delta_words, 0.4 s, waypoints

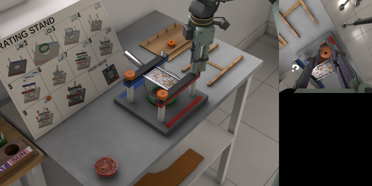R 174 730 914, 0 100 0, 25 0 -97, 29. Base. Camera 882, 0 68 73, 100 0 0

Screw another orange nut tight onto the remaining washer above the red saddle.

R down 5 tipaway 0 close 29 B500500500
